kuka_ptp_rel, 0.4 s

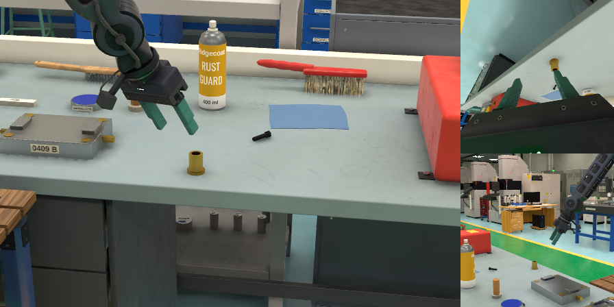R joints -26 11 12 135 20 6 -43, 580 281 144, 34 36 -87, -85 50 -13, 65. Camera 840 -964 638, -12 91 -40, 99 13 1

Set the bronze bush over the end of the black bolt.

PTP_REL {A1 -4.05, A2 7.74, A3 3.35, A4 -1.54, A5 6.25, A6 -10.89, A7 4.00}
